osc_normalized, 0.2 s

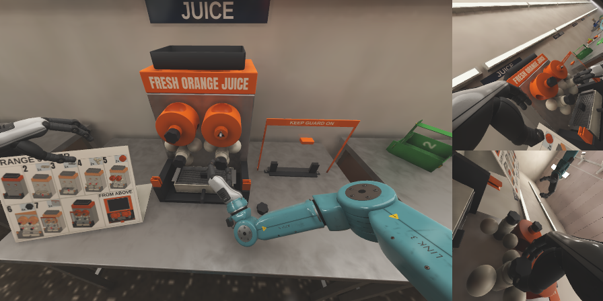R 552 40 201, 100 0 0, 0 77 64, 37, tips 16 20 124, 24 73 126, 7 72 125. L 462 410 344, 45 -35 -82, -65 50 -57, 54, tips 15 -13 125, 23 -81 125, 6 -81 126. Base. Head 3 39. Camera 165 4 593, 77 4 -63, 5 -100 0

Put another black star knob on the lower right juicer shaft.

[0.012, -0.005, -0.001, 0.000, 0.000, 0.000, 0.53, -0.001, 0.011, -0.004, 0.002, 0.000, -0.002, 0.000, 0.000, 0.000, 0.000, 0.000, 0.000, 0.000, 0.000, 0.000, -0.12, 0.000, 0.000, 0.000, 0.000, 0.000, 0.000, 0.000, 0.000, 0.000, 0.000, 0.000, 0.000, 0.000, 0.000]
